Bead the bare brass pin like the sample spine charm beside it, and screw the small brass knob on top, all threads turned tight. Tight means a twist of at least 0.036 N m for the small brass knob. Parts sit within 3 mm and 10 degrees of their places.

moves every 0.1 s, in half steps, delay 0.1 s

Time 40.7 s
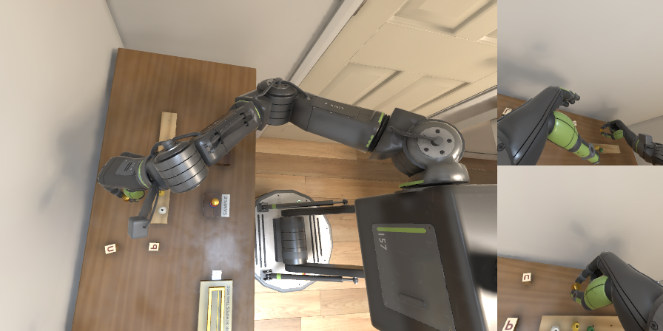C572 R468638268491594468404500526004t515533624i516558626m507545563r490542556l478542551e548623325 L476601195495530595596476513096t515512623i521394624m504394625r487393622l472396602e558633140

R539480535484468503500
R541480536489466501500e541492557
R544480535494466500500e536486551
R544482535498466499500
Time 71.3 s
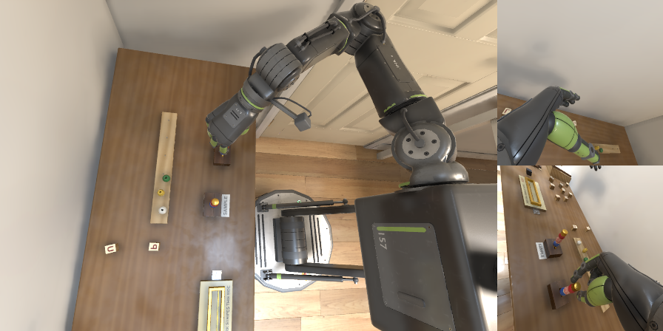C572 R517638298499600500427499432000t505538624i526555626m507545570r491541562l478541556e591604362 L476601196495530595596476513096t515512623i521394624m504394625r487393622l472396602e558633140

Rt505503500i497496499
Rt505502500i497497499
Rt506502500i497498499
Rt507502499i496498498
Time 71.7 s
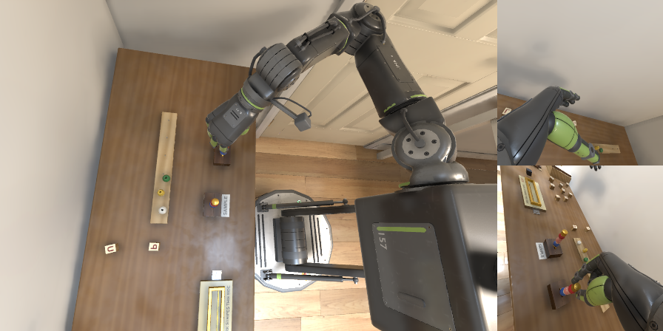C572 R517638298499600500427499432000t506536625i524556626m507545570r491541562l478541556e591604362 L476601196495530595596476513096t515512623i521394624m504394625r487393622l472396602e558633140

Rt508502499i496498499
Rt508502499i495497499
Rt508503499i496496499
Rt506504499
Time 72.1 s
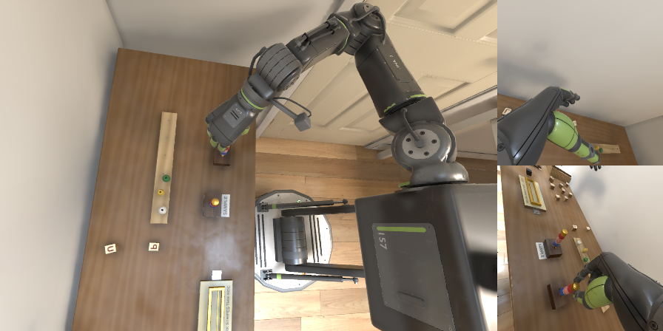C572 R517638298499600500427499432004t514533625i517558626m507545570r491541562l478541556e591604362 L476601196495530595596476513096t515512623i521394624m504394625r487393622l472396602e558633140

Ri499495499
Rt502499500i499502500
Rt502496499i499505499
Rt500496499
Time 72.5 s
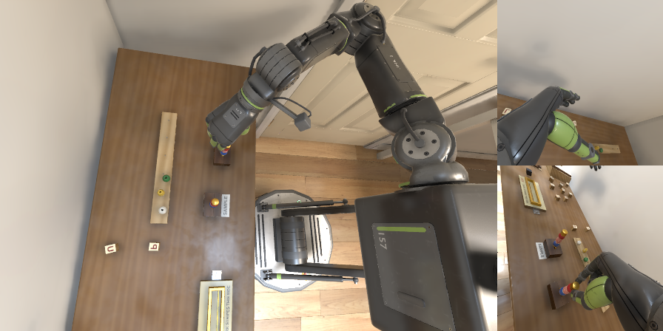C572 R517639298499600500427499432006t516531625i516560626m507545570r491541562l478541556e591604362 L476601196495530595596476513096t515512623i521394624m504394625r487393622l472396602e558633140

Rt495497500i504503500
Rt490501500i509499500
Rt487505500i511495500
Rt491507500i508493500
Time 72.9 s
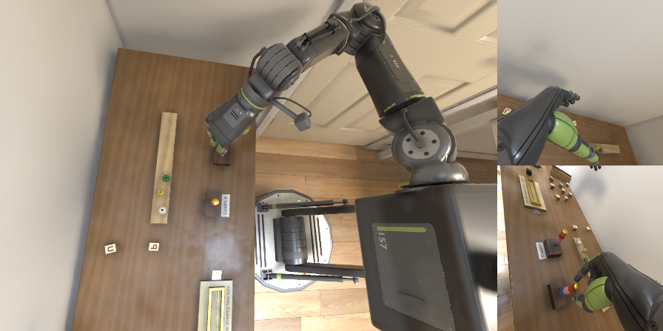C572 R517639298499600500427499432006t505532624i526560626m507545570r491541562l478541556e591604362 L476601196495530595596476513096t515512623i521394624m504394625r487393622l472396602e558633140

Rt497507500i503494500
Rt503507500i498494499
Rt505506500i496494499
Rt505503500i496496499
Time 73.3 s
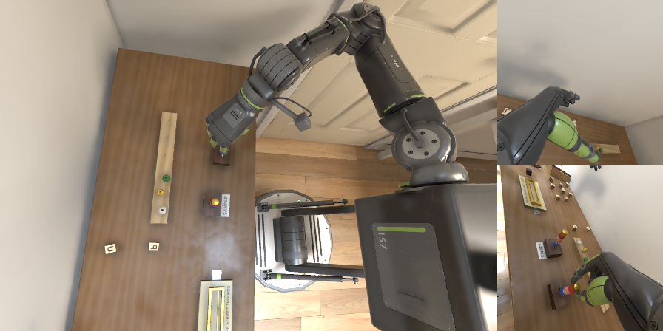C572 R517639298499600500427499432000t505538625i526555626m507545570r491541562l478541556e591604362 L476601196495530595596476513096t515512623i521394624m504394625r487393622l472396602e558633140

hold
Rt505502500i497497499
Rt506502499i496498498
Rt508502499i496498499
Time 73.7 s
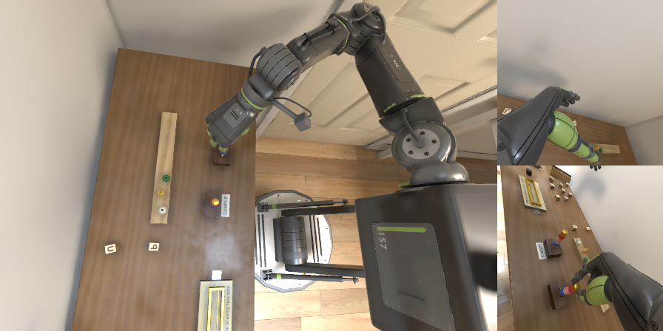C572 R517638298499600500427499432000t506536625i523556626m507545570r491541562l478541556e591604362 L476601196495530595596476513096t515512623i521394624m504394625r487393622l472396602e558633140

Rt508502499i495497499
Rt508503499i495497499
Rt507504498
hold
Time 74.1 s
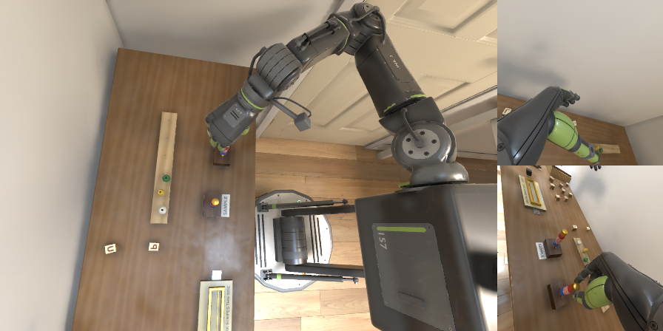C572 R517639298499600500427499432004t515533625i516559626m507545570r491541562l478541556e591604362 L476601196495530595596476513096t515512623i521394624m504394625r487393622l472396602e558633140

Rt503500500i499500500
R503498499t501497500i499503500
Rt500496500i499504500
Rt497497500i502503500
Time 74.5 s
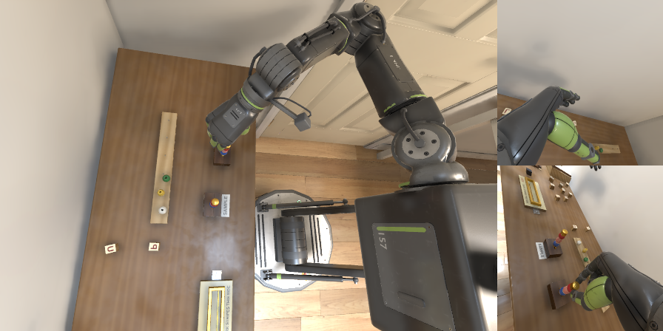C572 R517639298499600500427499432009t516530625i515562626m507545570r491541562l478541556e591604362 L476601196495530595596476513096t515512623i521394624m504394625r487393622l472396602e558633140

Rt492499500i507501500
Rt488503500i511497500
Rt489506500i511495500
Rt494507500i505494499
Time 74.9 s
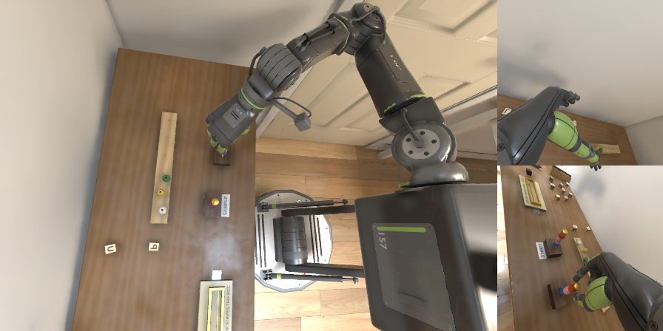C572 R517639298499600500427499432004t503533625i528559627m507545570r491541562l478541556e591604362 L476601196495530595596476513096t515512623i521394624m504394625r487393622l472396602e558633140

Rt501507500i500494499
Rt505507499i496493498
Rt506504499i496495499
hold
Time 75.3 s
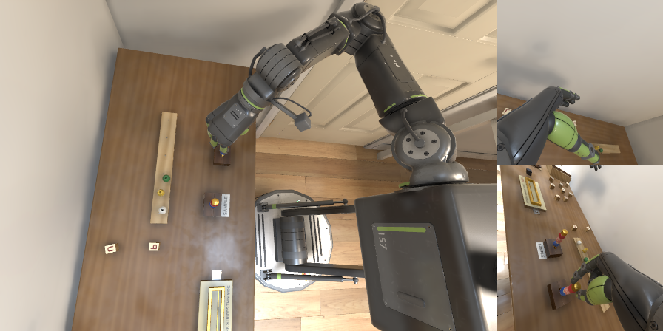C572 R517639298499600500427499432000t505537624i525555626m507545570r491541562l478541556e591604362 L476601196495530595596476513096t515512623i521394624m504394625r487393622l472396602e558633140

Rt505502500i497497499
Rt506502500i497498499
Rt507502500i496498499
Rt507502499i495498499
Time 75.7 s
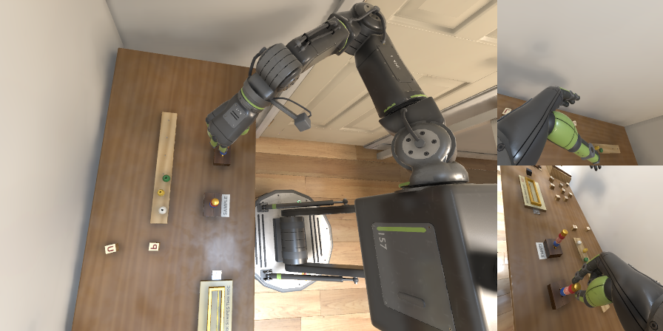C572 R517639298499600500427499432002t508534625i522557626m507545570r491541562l478541556e591604362 L476601196495530595596476513096t515512623i521394624m504394625r487393622l472396602e558633140

Rt508503499i495497499
Rt507504498i495496498
Rt506505498
Rt503500500i498500500
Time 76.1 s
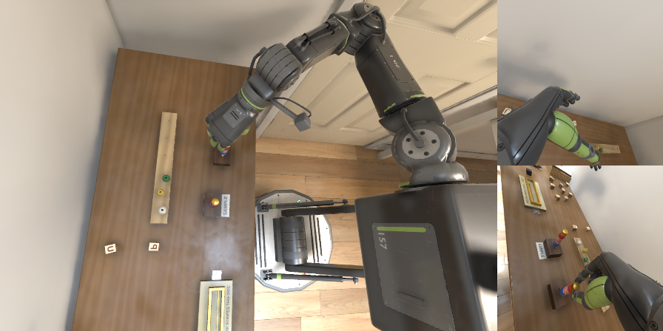C572 R517639298499600500427499432004t514533625i516558626m507545570r491541562l478541556e591604362 L476601196495530595596476513096t515512623i521394624m504394625r487393622l472396602e558633140

Rt502498500i500503500
Rt501496500i499505500
Rt499497500i500504500
Rt494498500i505502500
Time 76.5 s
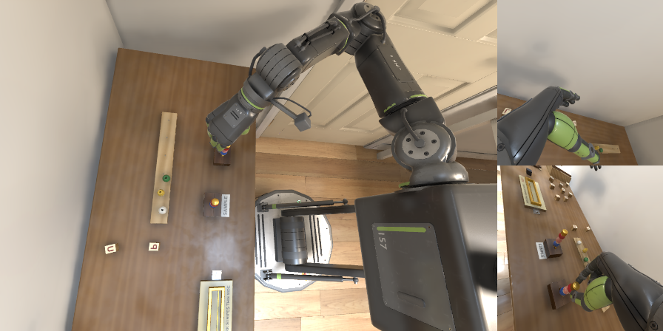C572 R517639298499600500427499432010t516529625i515562626m507545570r491541562l478541556e591604362 L476601196495530595596476513096t515512623i521394624m504394625r487393622l472396602e558633140

Rt489502500i510498500
Rt488506500i512495500
Rt492507500i507494500
Rt499507499i502493499
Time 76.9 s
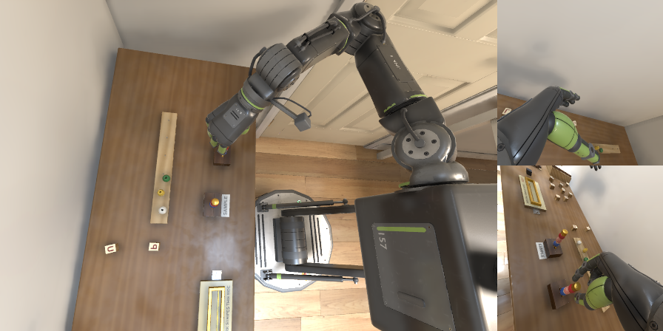C572 R517639298499600500427499432002t503534625i528558626m507545570r491541562l478541556e591604362 L476601196495530595596476513096t515512623i521394624m504394625r487393622l472396602e558633140

Rt503507499i497493498
Rt505506499i496494498
Rt505503500i497496499
Rt505502500i497497499
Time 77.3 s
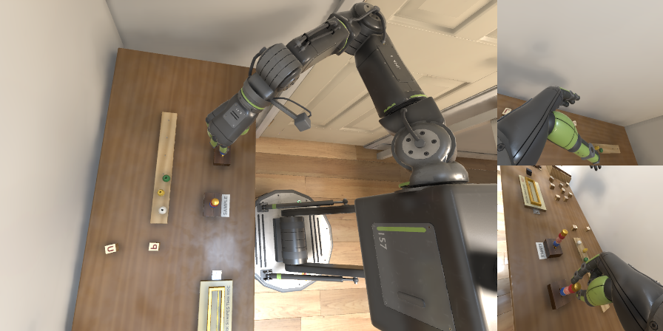C572 R517639298499600500427499432000t505537624i525555626m507545570r491541562l478541556e591604362 L476601196495530595596476513096t515512623i521394624m504394625r487393622l472396602e558633140

Rt506501500i497497499
Ri496498499
Rt507502499i495498499
Rt508503499i495497499
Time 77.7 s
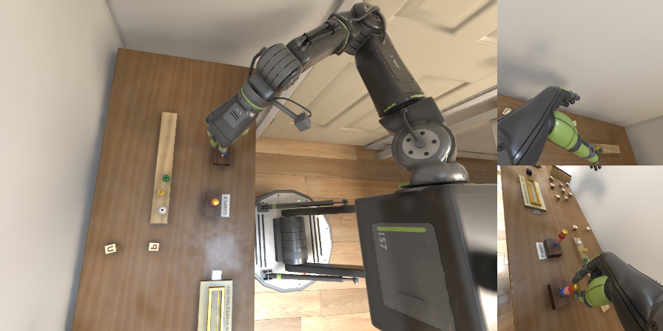C572 R517639298499600500427499432003t509534625i520558626m507545570r491541562l478541556e591604362 L476601196495530595596476513096t515512623i521394624m504394625r487393622l472396602e558633140

Rt508503499i495496499
Rt507504499
Ri499495498
Rt503499499i500501499
